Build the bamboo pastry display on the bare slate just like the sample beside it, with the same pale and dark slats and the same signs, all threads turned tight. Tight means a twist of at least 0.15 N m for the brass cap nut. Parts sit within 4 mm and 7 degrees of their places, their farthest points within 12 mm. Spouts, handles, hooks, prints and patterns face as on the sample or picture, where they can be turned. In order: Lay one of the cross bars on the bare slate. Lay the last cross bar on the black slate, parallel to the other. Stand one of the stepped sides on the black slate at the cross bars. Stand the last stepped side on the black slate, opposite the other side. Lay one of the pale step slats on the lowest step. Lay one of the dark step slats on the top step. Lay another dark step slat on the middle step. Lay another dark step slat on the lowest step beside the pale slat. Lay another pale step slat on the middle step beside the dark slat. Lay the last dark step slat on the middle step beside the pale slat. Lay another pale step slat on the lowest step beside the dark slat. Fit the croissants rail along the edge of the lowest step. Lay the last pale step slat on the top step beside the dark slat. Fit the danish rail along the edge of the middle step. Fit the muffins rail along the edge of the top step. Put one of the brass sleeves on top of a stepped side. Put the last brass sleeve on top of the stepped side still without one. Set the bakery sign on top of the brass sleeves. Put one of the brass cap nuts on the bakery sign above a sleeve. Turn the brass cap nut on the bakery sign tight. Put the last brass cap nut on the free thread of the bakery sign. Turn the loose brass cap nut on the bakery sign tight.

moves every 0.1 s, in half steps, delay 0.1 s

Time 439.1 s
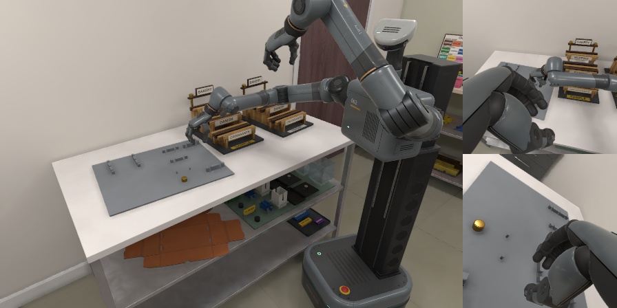C529 R456648556497600503402498480033t517522623i526571624m506572625r487541567e555615612 L536549495529585544591490459030t517476623i526430625m506430624r485430621e596566418

R454538384496488501500
R457544389498488500500
R464548407498490500500
R472550429498492502500
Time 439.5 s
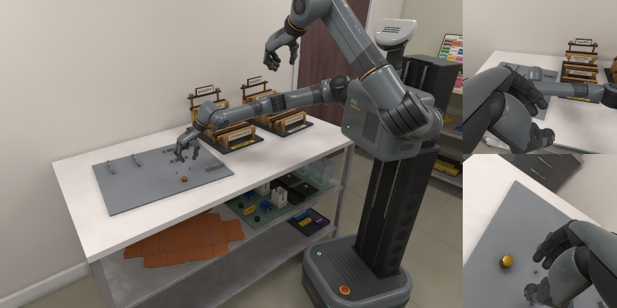C529 R445657528498600501405498469033t517522623i526571624m506572625r487541567e546617588 L536549495529585544591490459030t517476623i526430625m506430624r485430621e596566418

R482548460
R489540482498498502500
R495524497
hold
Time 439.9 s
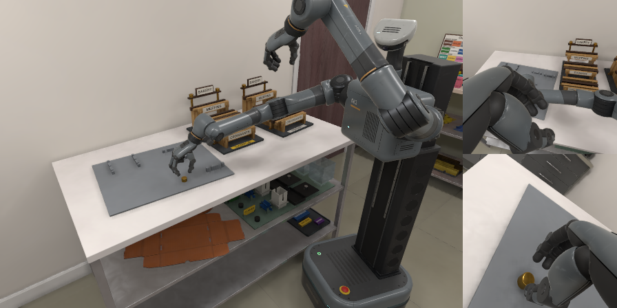C529 R442666519498600500406498466033t517522623i526571624m506572625r487541567e544618574 L536549495529585544591490459030t517476623i526430625m506430624r485430621e596566418

hold
hold
hold
R500500500
R500508500
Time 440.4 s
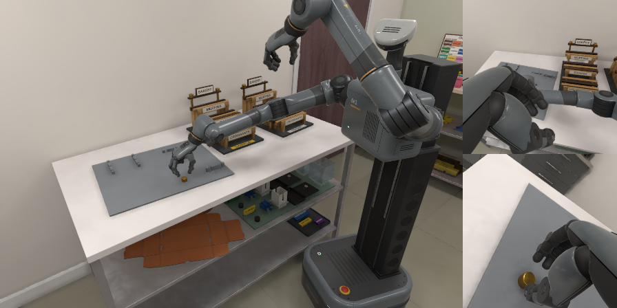C529 R442666520497600499406497466033t517522623i526571624m506572625r487541567e544619574 L536549495529585544591490459030t517476623i526430625m506430624r485430621e596566418

R502520500
R502528500
R502528500
R502522500
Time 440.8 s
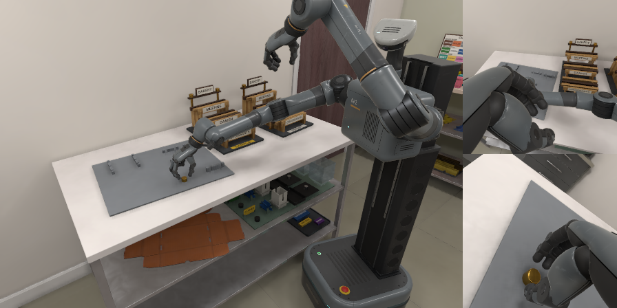C529 R442670520497600499406497466033t517522623i526571624m506572625r487541567e545620573 L536549495529585544591490459030t517476623i526430625m506430624r485430621e596566418

hold
R500502500
Rt500502500i500499500m500497500
Rt500504500i500497500m500495500
Rt500504500m500495500
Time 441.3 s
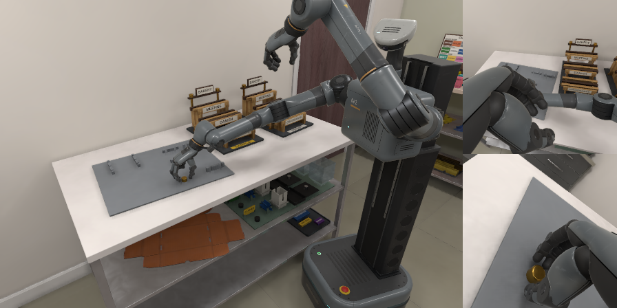C529 R442673520497600499406497466032t517522623i526571624m506571625r487541567e545621573 L536549495529585544591490459030t517476623i526430625m506430624r485430621e596566418

Rt500504500i500497500m500495500
Rt500503500i500497500m500495500
Rt500503500i500497500m500495500
Rt499503500i500497500m500495500
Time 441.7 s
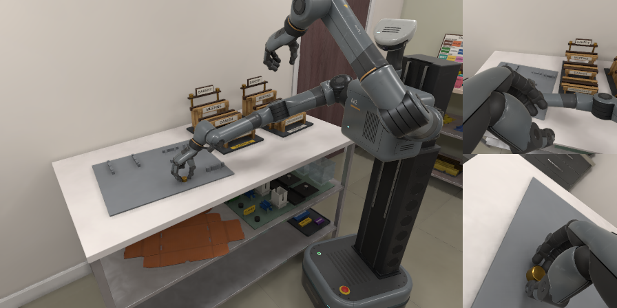C529 R442673520497600499406497466022t517527623i525568624m506565625r487541567e545621573 L536549495529585544591490459030t517476623i526430625m506430624r485430621e596566418

Rt499498500i500497500m500500499
Ri500497500m500501499
Ri500497500
Ri500496500
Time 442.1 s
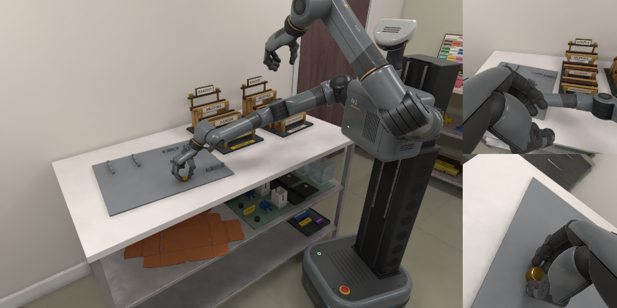C529 R442673520497600499406497466021t517526623i525564624m506563624r487541567e545621573 L536549495529585544591490459030t517476623i526430625m506430624r485430621e596566418

hold
Rt500502500i500501500
Rt501507499i500500499m500498500r500500499
Rr500500497
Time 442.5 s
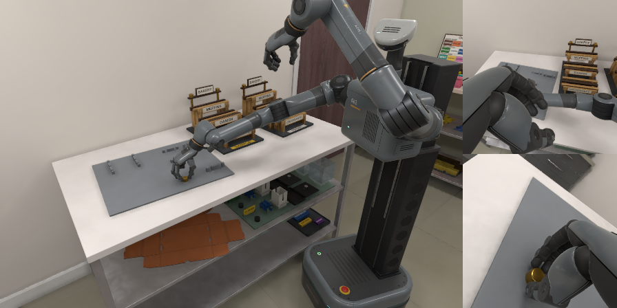C529 R442673520497600499406497466021t516525623i525562624m506564624r487541567e545621573 L536549495529585544591490459030t517476623i526430625m506430624r485430621e596566418

Ri500498499
Rt500506499i500496499m500497499r500500497
Rt500507498i500495499r500500497
hold
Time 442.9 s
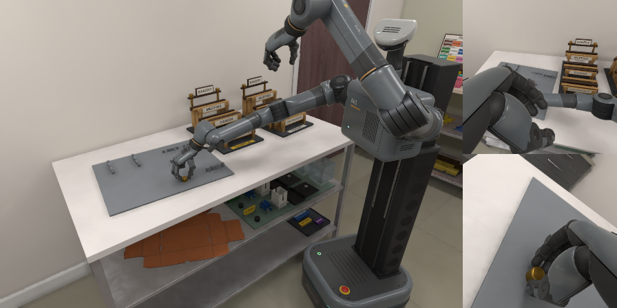C529 R442673520497600499406497466018t517528623i525563624m506563624r487541564e545621573 L536549495529585544591490459030t517476623i526430625m506430624r485430621e596566418

R500496500t501508498m500496498r500500497
R503476507r500500497e496488520
R507452518
R517434548500504500500i500495499r500501497
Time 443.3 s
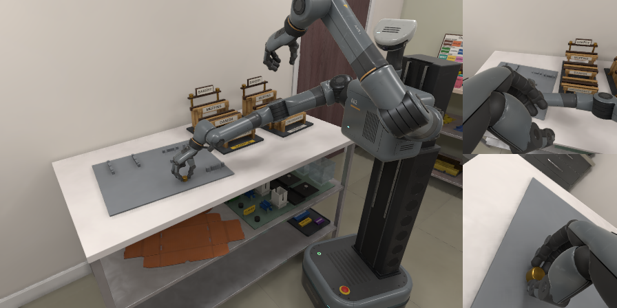C529 R442671520497600499406497466017t516529623i525562624m506562624r487541560e545620574 L536549495529585544591490459030t517476623i526430625m506430624r485430621e596566418

R528428581500508500500
R534430603498510500500t501510498m500496499
R538438612498510498500t501511497i500494498m500495498r500501499
R540446612500510498500t501512497
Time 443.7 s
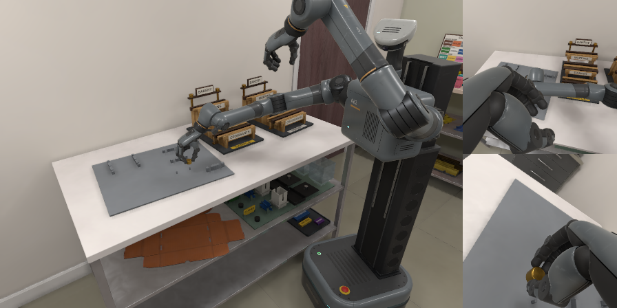C529 R446658532497600500405497470017t516528623i525562624m506562624r487542557e547618593 L536549495529585544591490459030t517476623i526430625m506430624r485430621e596566418

R540448614500510500500i499493498m500494498e543474599
R540450614500510500500e547466591
R541450617500510498500t502512497
R541450617500510498500
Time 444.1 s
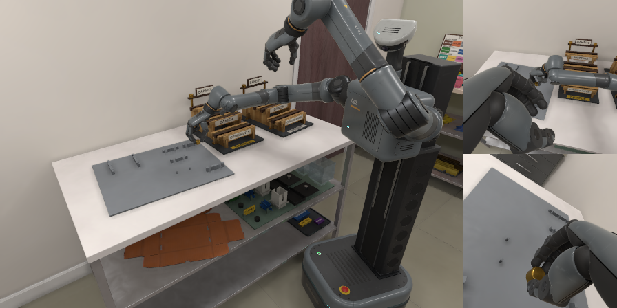C529 R455647557496600499403496477017t516529623i525562624m506562624r486542557e557614615 L536549495529585544591490459030t517476623i526430625m506430624r485430621e596566418

R541450617500510498500
R539450616500510498500
R541450617500510500500
R542450615500510500500e570434549
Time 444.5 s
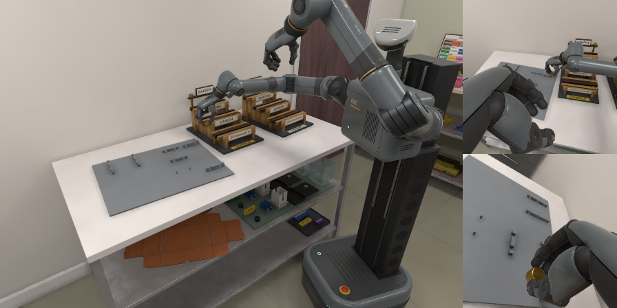C529 R464636585497600500401497486017t516529623i525562624m506562624r486543557e570605630 L536549495529585544591490459030t517476623i526430625m506430624r485430621e596566418

R540450614500510498500e574420540
R540450614500510498500
R540452612500510500500
R535456599500508500500
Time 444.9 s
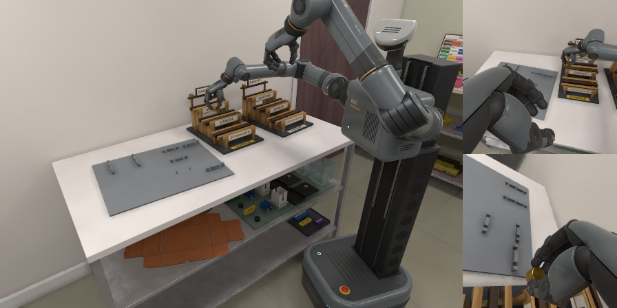C529 R472627607497600499400497492017t516529623i525562624m506562624r486543557e585588639 L536549495529585544591490459030t517476623i526430625m506430624r485430621e596566418

R530460582500506498500
R522468564500506498500
R516480542
R508492522500502500500t501510498i500494499m500496499
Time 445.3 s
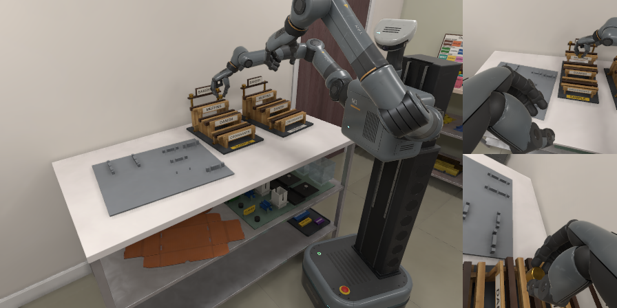C529 R480617628497600499400497499017t516529623i525562624m506562624r486543557e595566635 L536549495529585544591490459030t517476623i526430625m506430624r485430621e596566418

Rt501508499i500495499
hold
Rt501508498m500496498
B499500501
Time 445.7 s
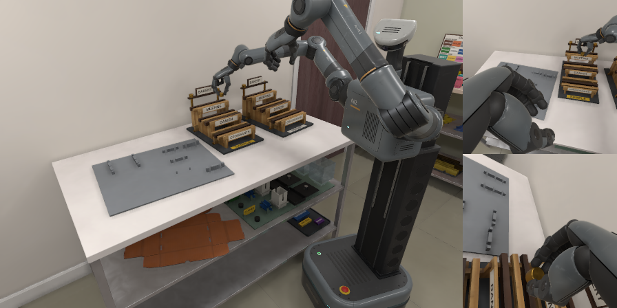C529 R481616631497600499400497500017t516528624i525562625m506562624r486543557e596564634 L536549495529585544591490459030t517476623i526430625m506430624r485430621e596566418

B495500507
B487500520
R504498499 B477499537
R507494495 L511496496 B468498552
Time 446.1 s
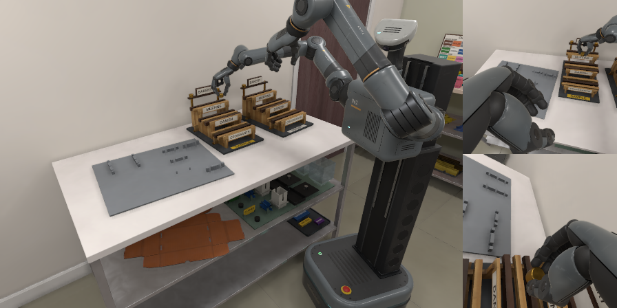C529 R480617628497600499400497498017t516528623i525562625m506562624r486543557e596564634 L538549493529585545591490461030t517476623i526430625m506430624r485430621e601566418

B461498562
R505494497 B456497567
R500500500t501511497 B453497572
Rt501512497i500494498m500495498 L499500504 B452497574
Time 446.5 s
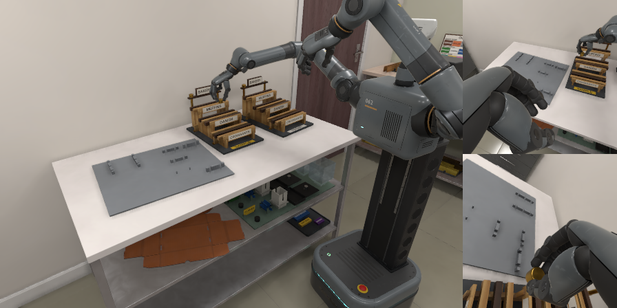C529 R481616602497600499402497480017t516528623i525562625m506562624r486543557e593564628 L562549479520585549597490478030t517476623i526430625m506430624r485430621e635566416

Rt501513497 B452497571
B456497566
Rt502512497 B462498558
R498500502 B469498546
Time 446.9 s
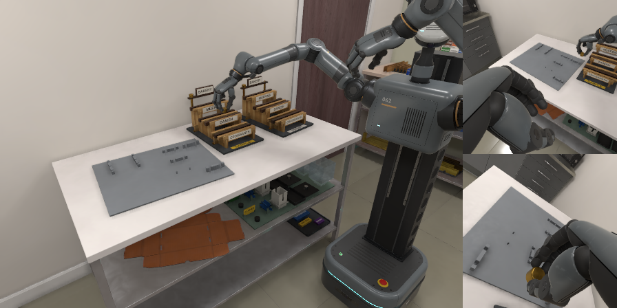C529 R487616571498600498409497459016t516529623i525562625m506562624r486543557e591565621 L593549469509585552600490499030t517476623i526430625m506430624r485430621e678566423

L492502500 B477499533
R495504503 B487499519
L494502501 B496499503
R496502501 B500499490
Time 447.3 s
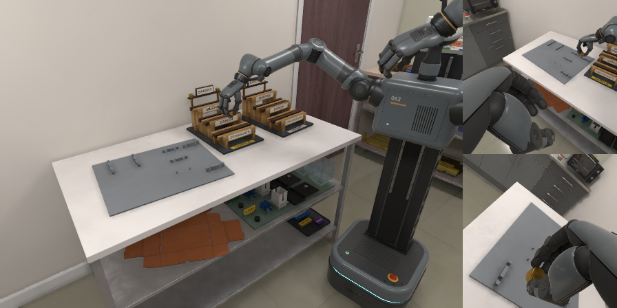C529 R493616557498600498413497450017t516529623i525562625m506562624r486543557e591564617 L609548467503585553599491510030t517476623i526430625m506430624r485430621e699566430

L494502499 B501499478
R499500504 B500499466
L501498506 B500499455
R503498507 B500499444
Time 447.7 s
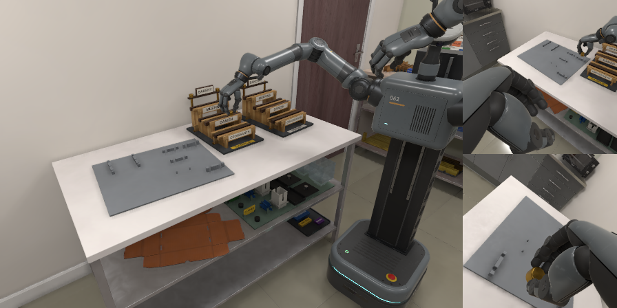C529 R493616568498600498411497455017t516529623i525562625m506562624r486543557e595564623 L604549471506585553599490504030t517476623i526430625m506430624r485430621e692566430

L499498504 B500499436
B500499430
B500499425
R502498502 B500499422
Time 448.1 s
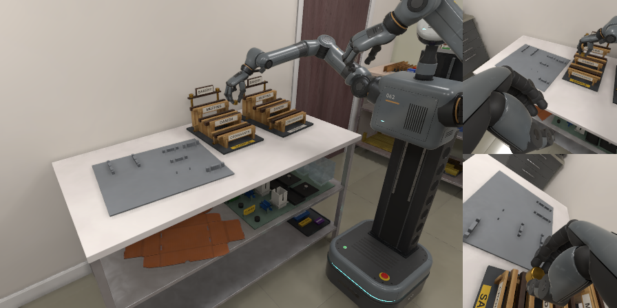C529 R500616604498600498404497472017t516529623i525562625m506562624r486543557e610564639 L591549489516585551599490486030t517476623i526430625m506430624r485430621e670566432

B499499421
B499499423
B500499427
B500499433
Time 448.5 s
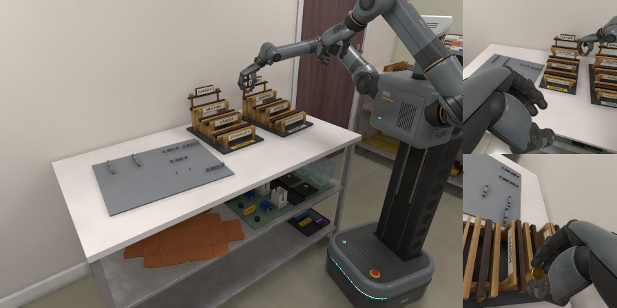C529 R518616648497600499400497495017t516529623i525562625m506562624r486543557e633564655 L580549514527585546593490464030t517476623i526430625m506430624r485430621e643566441

B499499442
R501498496 B499499452
B499499462
R499498496 L501500496 B500499473
